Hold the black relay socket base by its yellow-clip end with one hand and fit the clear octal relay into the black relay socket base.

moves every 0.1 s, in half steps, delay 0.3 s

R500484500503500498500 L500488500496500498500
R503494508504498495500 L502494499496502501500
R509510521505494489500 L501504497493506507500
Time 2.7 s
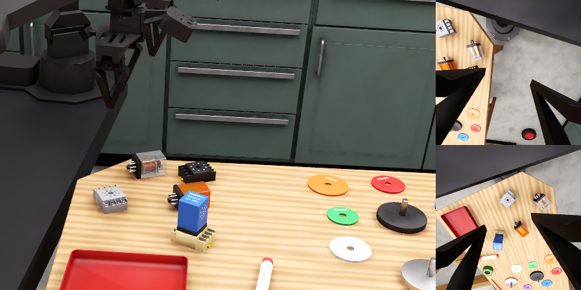C527 R473615506499600499507501600066 L485615565499600501508499600066

R517530537505486482500 L504514495488512515500
R520552552504478473500 L506522494484518523500
R522564562505472468500 L506526491479520526500
R520566569507468464500 L506526491474522529500
R516564571507466464500 L505524489468522528500
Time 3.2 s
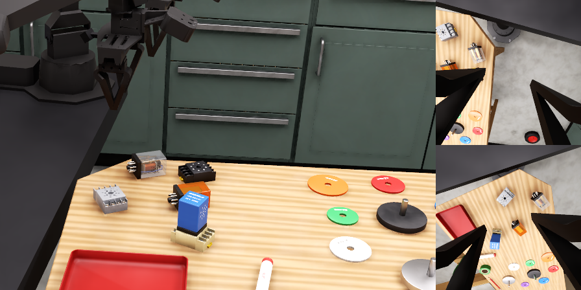C527 R474617508503600500505500600066 L484616565496600499511502599066

R513560570507464464500 L506520491466520528500
R510556568507464467500 L508516490465518526500
R505552569506462469500 L512512489461516524500
R502550561505466472500 L515510487460514522500
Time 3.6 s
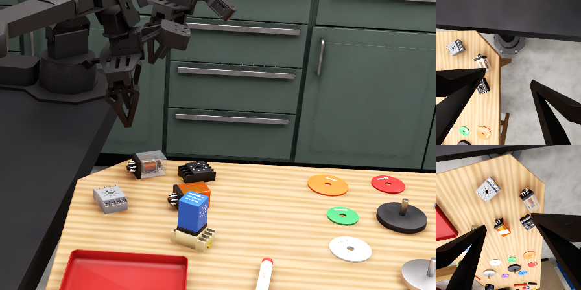C527 R478628518520598504488498599066 L485621564479597489524516596066

R498550552506472477500 L517504486457510519500
R500546536506480484500 L518502488462508516500
R503536522 L515498490468504510500
R507522510 L512498492477502506500
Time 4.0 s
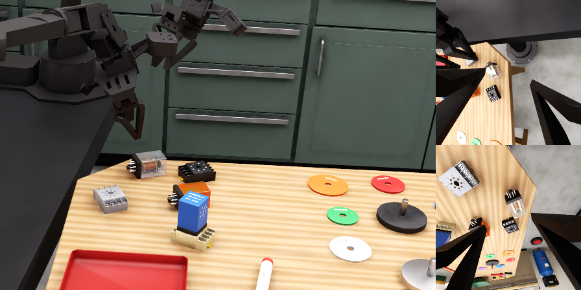C527 R479638528534593512469499595066 L487624563464589473530539587066

R506508506502498496500
hold
L501494497496500501500
hold
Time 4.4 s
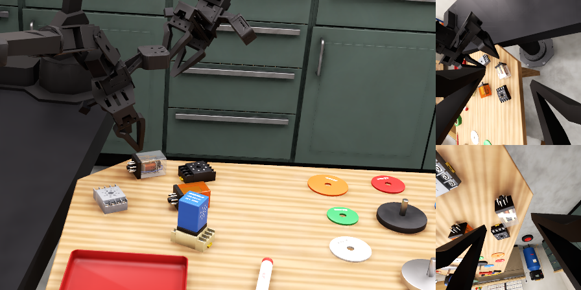C527 R478646532539591517461500592066 L489625561457581460531555578066

R504492502502500499495
R505492504
R510494508503496498496
R516500509502494496500
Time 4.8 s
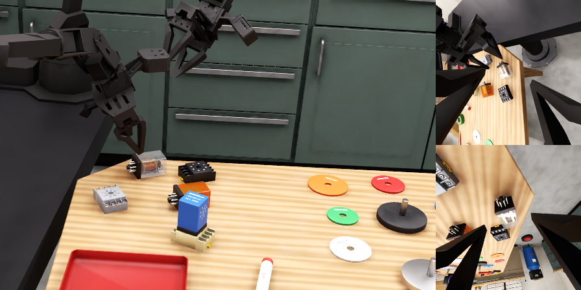C527 R479647532539590517460500592066 L490625561456579458530557576066

R521510510502492496497
R522520504501494497500
R522528500499496498497
R518528498499498498500
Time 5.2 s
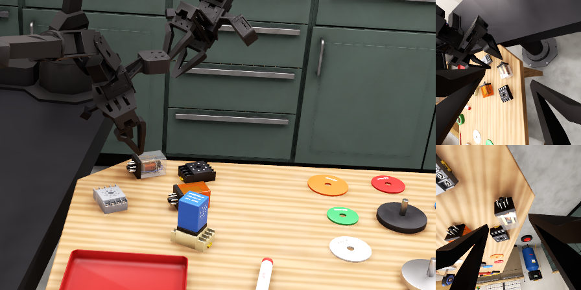C527 R479648533539591517459501591059 L490625561456579458530557576066

R513528498499500498497
R511520502
R509514503
R509506503
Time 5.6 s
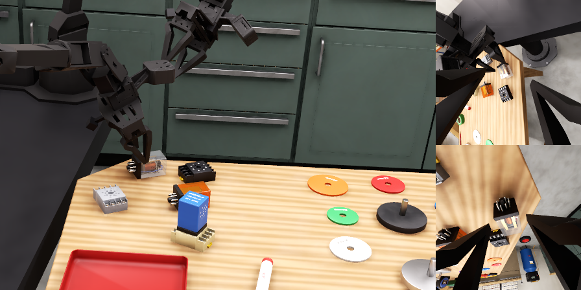C527 R482654533539591517457502590053 L490625561456579458530557576066

hold
hold
R507492500503502498460
R507490500503502498460
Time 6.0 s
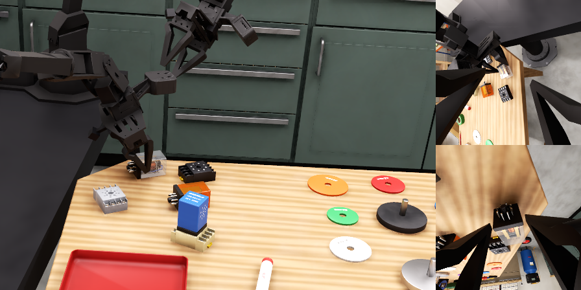C527 R482658533539591516456503590050 L490625561456579458530557576066

R507490500503502498462
hold
R506490501
hold
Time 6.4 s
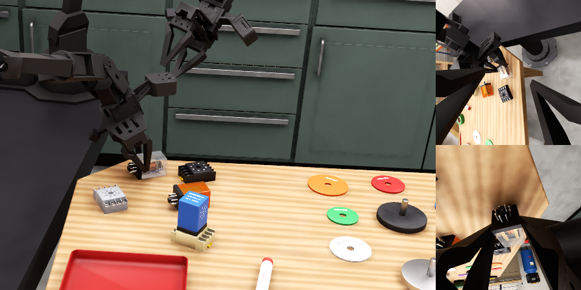C527 R482659533539591516457503590034 L490625561456579458530557576066

hold
R504464507505500497500 L503494493491500501500
R502440513509500496500 L507494488487500502500
R499416513511500495500 L514494481477500501500
R500394514512500492500 L520492477469500501500
R511374512515504487500 L530492470461500502500
R527366511522508483500 L537490466458498502497
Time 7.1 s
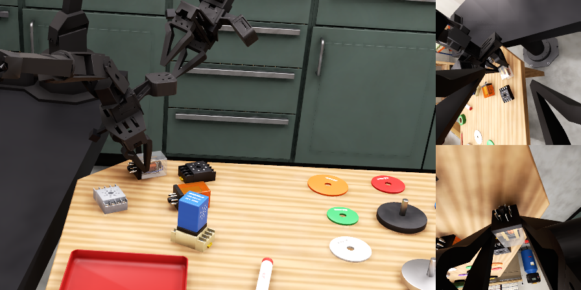C527 R482658533539591515457503590034 L490625560455578456530559575066

R545370513529514476500 L544488465455496501500
R562374516536516471500 L547484466453492498500
R573378519538518467500 L554480469453490495500
R577378518540516466500 L559478473455488494500
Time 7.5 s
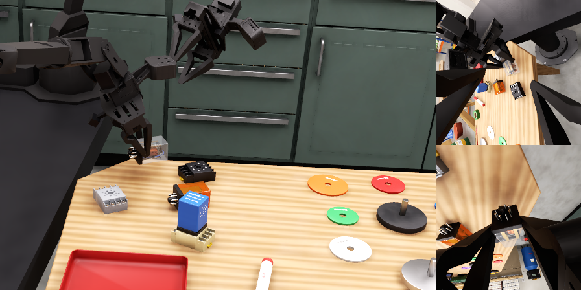C527 R483649533542589517459502591034 L493625556454568443531572562064

R573378516540516466500 L559482477458486495500
R565378514539512469500 L560480482461486492497
R553386510534508472500 L553480486468486492500
R539396508529504478500 L542482491477490494500
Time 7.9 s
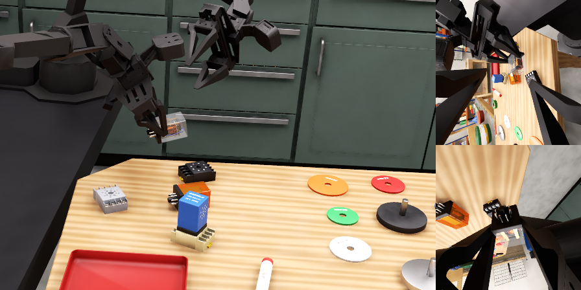C527 R492639535555580524468494594034 L501624552457553427530585544063

R527412504522502483500 L527482494485492496500
hold
R508434502
hold
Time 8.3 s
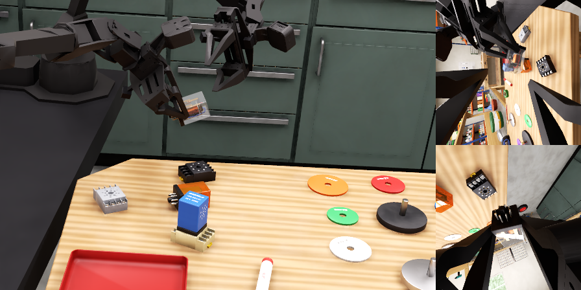C527 R500631537565569531472484595034 L509623550463541416530590531060

L504484495495500496500
L498480487493498493500
L489478476493498490496
L478486464493496490500
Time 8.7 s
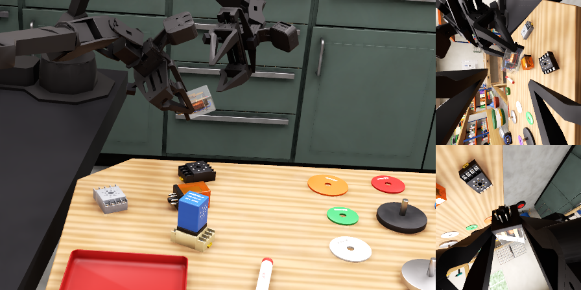C527 R502629537567567532472482594034 L510623549465539415530591529060

L469496453493496490500
L465506449494496492500
L471512450496496493497
L479506451
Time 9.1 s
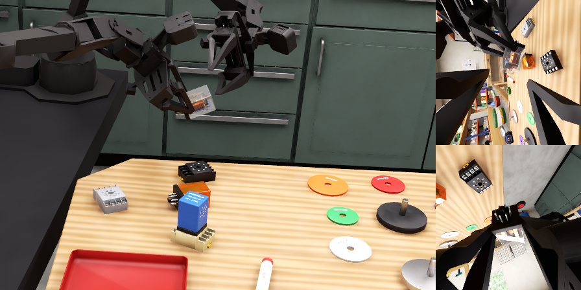C527 R502629537567567532472482594034 L509624546467539414531591529056

L488500457497498495500
L494500463
L496496469495500496500
hold
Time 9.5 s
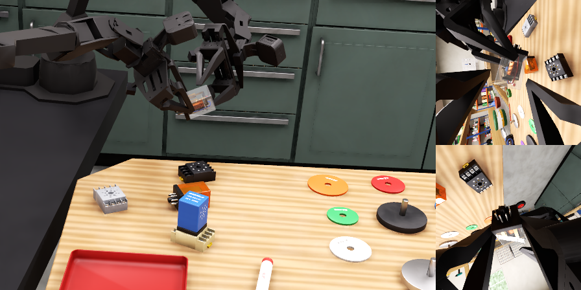C527 R502629537567567532472482594034 L504628538469539413533590529053

L502486484495500496497
hold
L504482492495498496460
L506482494496500498460
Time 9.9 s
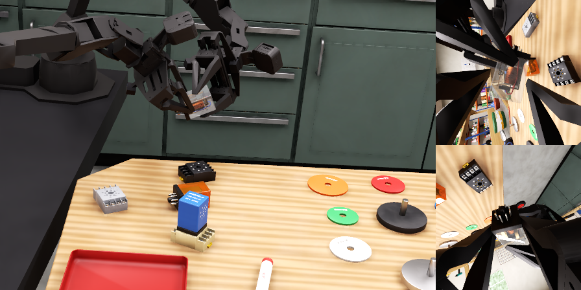C527 R502629537567567532472482594034 L503630535469539413533590529053

L504484495498500497490
L504484495498500497490
L504484495498500497490
hold
hold
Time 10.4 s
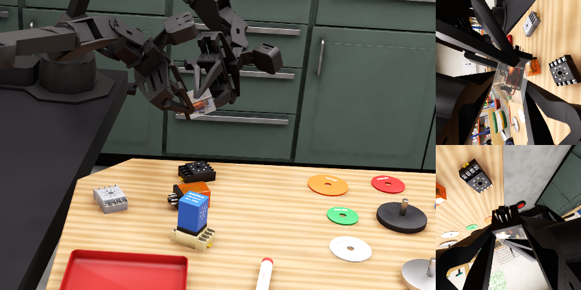C527 R502629537567567532472482594034 L503630534469539413533590528034

hold
hold
R501442502510500493516
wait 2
L504484495
R494444499509500496503
R487442494507500496500
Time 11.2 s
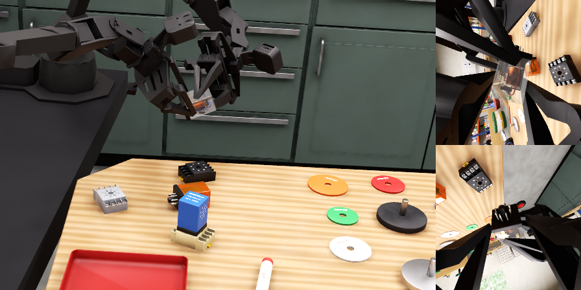C527 R502629537567566532473482594050 L503630534469539413533590529034

R472436487
R459430482
R457434478503496498503 L503476501493502493500
R464448476497492499500 L505462511491506487500
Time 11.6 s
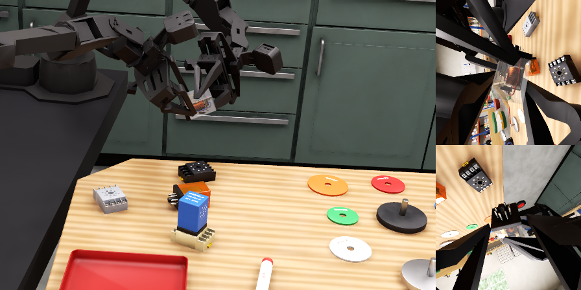C527 R502628537568566532473482595053 L503630534469539413533590529034

R483486471488488501500 L503456527488512479500
R502534470479484504500 L502458542491518475500
R514566471476482507503 L500458553489522469500
R524582474474480508500 L495456557489524469500
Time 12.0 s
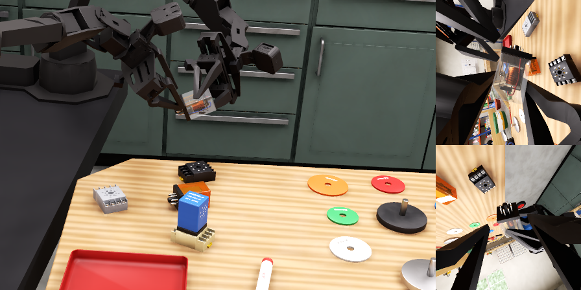C527 R496624534567567532471484594056 L503630534468539414535589528034

R528590484477482508500 L486458555488526467500
R528576498484486506500 L480462549486526468500
R527554508492490503503 L471466543486528468500
R526530514 L464468536487528470500
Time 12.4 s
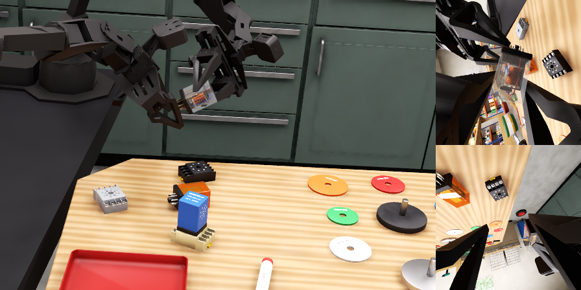C527 R497634530561574528462497592059 L503629541464540416549585520034

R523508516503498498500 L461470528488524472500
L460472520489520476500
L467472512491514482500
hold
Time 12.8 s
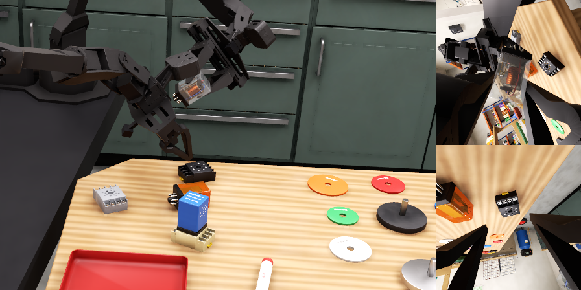C527 R500648529556579525455504589062 L500628549457542420563577507034

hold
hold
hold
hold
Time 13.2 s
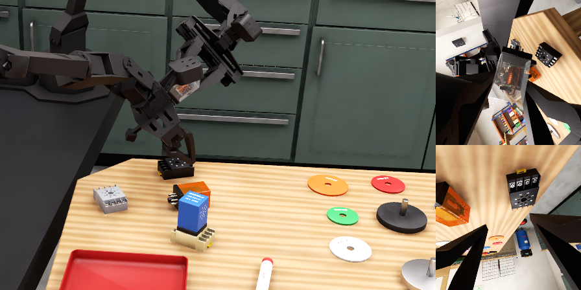C527 R501649529556579525455504589062 L495628551454543423570572499034

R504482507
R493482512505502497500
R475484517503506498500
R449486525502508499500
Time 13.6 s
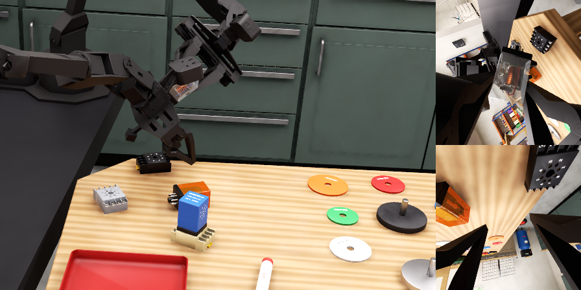C527 R501649529556579525455504589062 L495628551454543423570572498034

R427488535502510499500
R416488540502512499500
R416486540502512496500
R431484534502510496500
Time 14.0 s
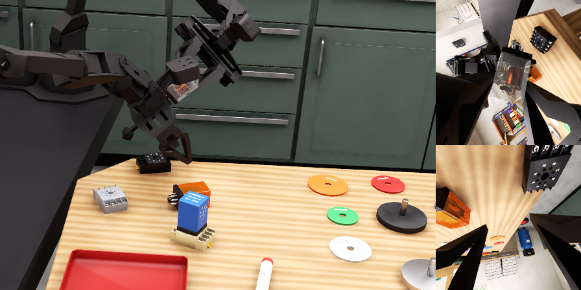C527 R499649530557579523459503591062 L495628551454543423570572498034

R450482526502508496500
R473482518
hold
hold
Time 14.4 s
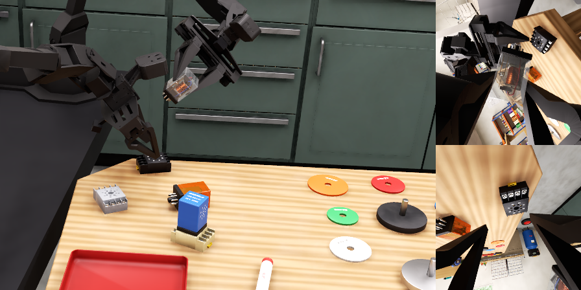C527 R485650535558579519465503594062 L495628551454543423570572498034

hold
R506486508505502497497 L497478495494506492500
R507494510505502497495 L497484492492512488500
R508508509505504497500 L495488489488520482500
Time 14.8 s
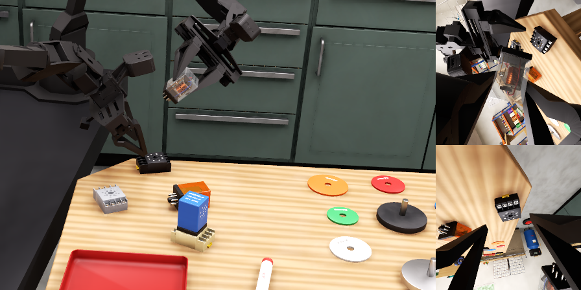C527 R481650537559579517467504594062 L495628551454543423570572498034

R510520508505502497497 L494494487486526478500
R512526507503502498500 L492498488484532477500
R511530505501502497500 L492500491485534474500
R513528501 L490502492482536473500
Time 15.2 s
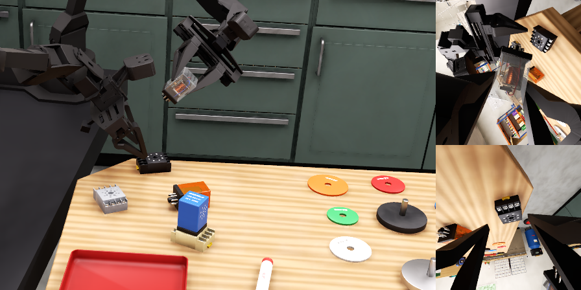C527 R482652537559579516469504595054 L494628551451544425573568492034

R514522503501500497490 L491502494482538473500
R514514503 L494504494482540473500
R511508502502500499460 L494504494482540473500
R510502501502500499460 L493506497481538475500
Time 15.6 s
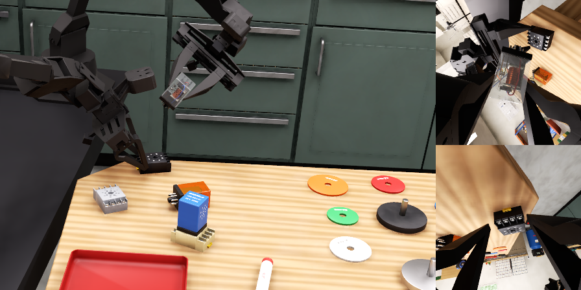C527 R482659537560579515470504595045 L492631550443545431578556472034

R507500500502502499490 L492508498480538477500
R507500500502502499490 L492506498480538477500
R506500498503502501490 L492504498480540477500
L489500495480540477500
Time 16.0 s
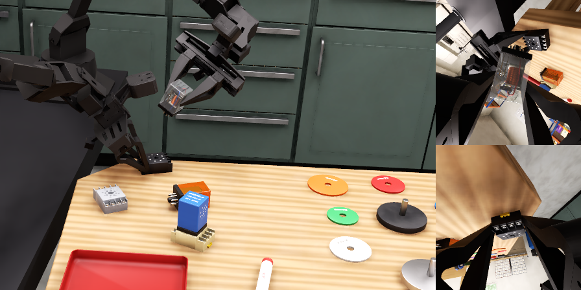C527 R483660538560578516469504595039 L491634550435548440576542451034

R506498498 L488498493479540480500
R506482501504500499500 L487494494479540480500
R507466503506498498500 L485492496478540481500
R508460502506494498500 L485488496478542481500
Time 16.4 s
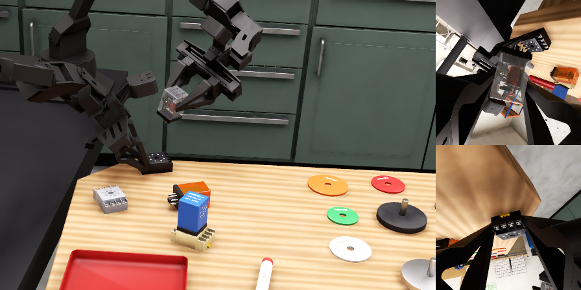C527 R483660538560578516469504595039 L489636550429550450567527431034

R507458500506490498500 L484486494479540483500
R508458502506488498500 L486484486480538485500
R507460503508488497500 L489482476481534486500
L497484463483526490500
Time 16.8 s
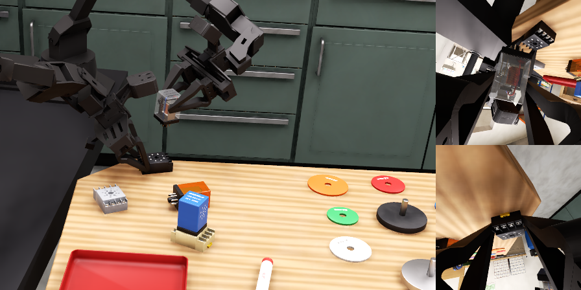C527 R483660538560578517467504594039 L487637550424552461552513415034

R506460506 L506484455487520492500
L511488452
L515488454
L510488462
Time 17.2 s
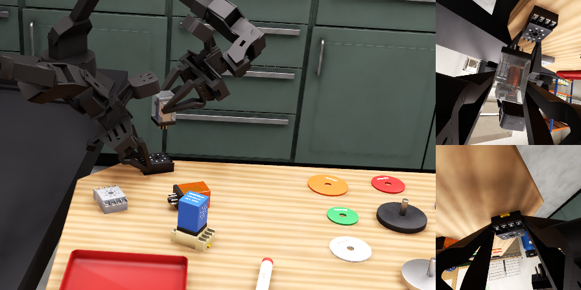C527 R484660537558579520462504593039 L485637547421554470537502407034

L508486473
L505484482
L502484489
hold
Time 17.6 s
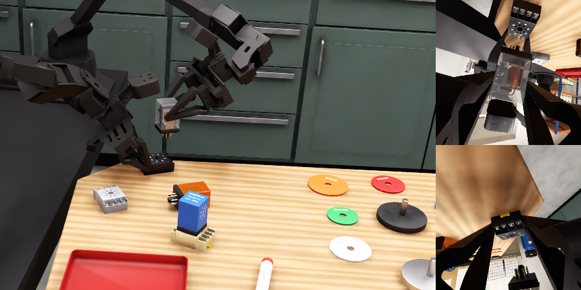C527 R484660537558579521462504592039 L488637541421555472534501406034

hold
R504470507505500497500 L494482492495502496500
R506478508502500499500 L489482491494502492500
R506480508 L481492489496502491500
R504484507500500500500 L476502490499504491500
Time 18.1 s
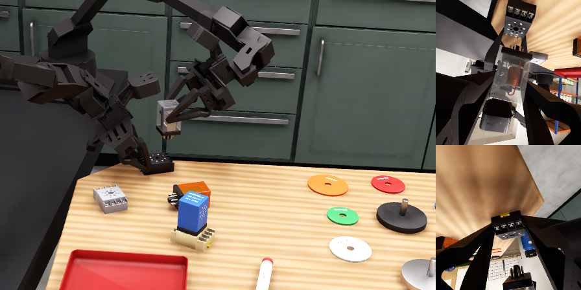C527 R484660537558579521462504592039 L488638539421555472534501406034

R502502499498500501500 L476510492501504494500
R500514493497502502500 L481514493501502497500
R501516490 L488512493
R501516490 L495506496499500498500
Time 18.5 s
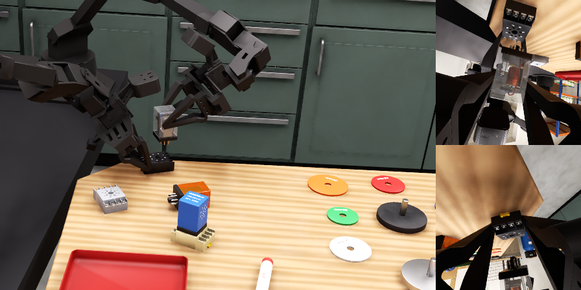C527 R484660537558579520462505592039 L486641539421556474533501405034

L498500497
hold
hold
hold
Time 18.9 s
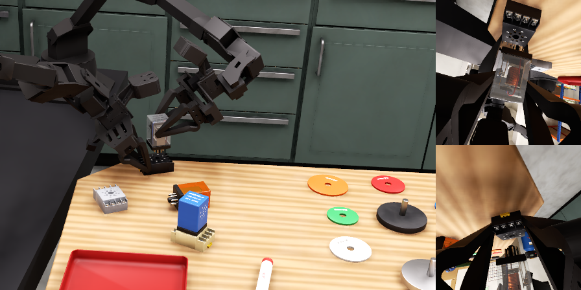C527 R484660537558579520462505592039 L484644538422557475532503405034

L501490497
L503490498497502502500
L503490501
L501488502498502504500
L502492503
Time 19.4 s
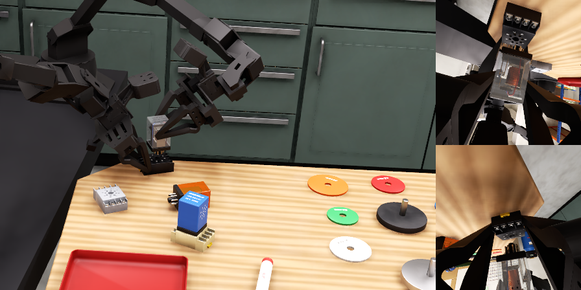C527 R484660537558579520462505592039 L484645538421557476532503405034

L502498503
L504502502
L504504502
L503504501
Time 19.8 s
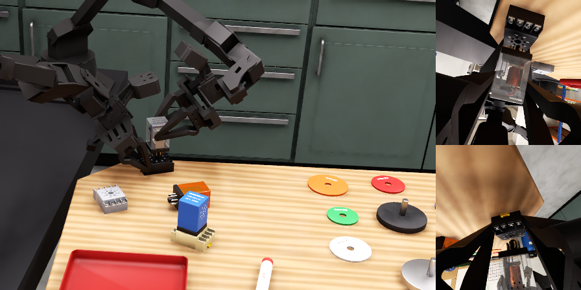C527 R484660537558579520462505592039 L484646539420556477530505405034

L503504501
L503506501500498500500
L503506501
L503504501
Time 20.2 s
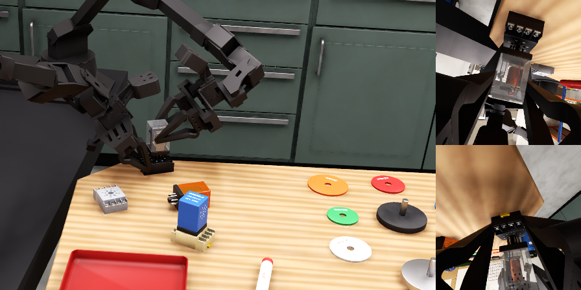C527 R484660537558579520462505592039 L484648539420555477530504405034

hold
hold
L501516504505498497500
L498530508511498495500
L496546512514498496500
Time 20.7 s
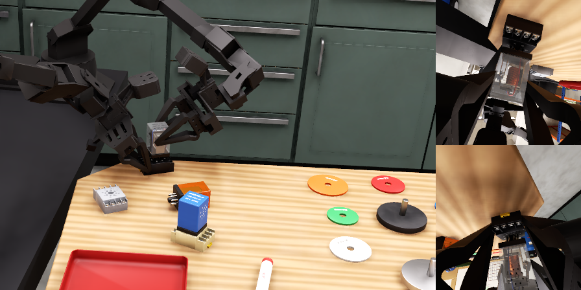C527 R484660537558579520462505592039 L484648539420555476531504405034

L495558518517500496500
L495572521521502498500
L492584524523502499500
L495588525
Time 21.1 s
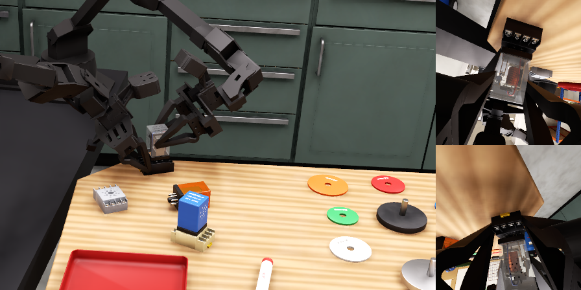C527 R484660537558579520462505592039 L484650539421556476532504405034

L497590524
hold
L495590525
L497588524
